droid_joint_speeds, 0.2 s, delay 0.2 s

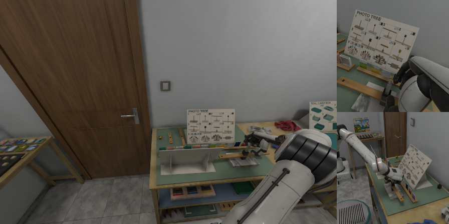R joints 62 42 75 23 81 -96, 505 -465 130, 2 37 -93, 100 -3 1, 22, tips 24 36 154, 24 97 156, 9 62 105, -14 58 92, -30 56 82. Torso joints 527. Base. Camera 31 145 775, 84 -8 -53, -9 -100 0

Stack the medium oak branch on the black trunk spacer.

[-0.19, -0.49, 0.43, 0.11, -0.37, 0.31, 0.73, -0.021, -0.042, 0.080, -0.011, 0.053, 0.090, 0.000, 0.000, 0.000, 0.000, 0.000, 0.000, 0.000, 0.000, 0.000, 0.000, 0.000, 0.000, 0.00]
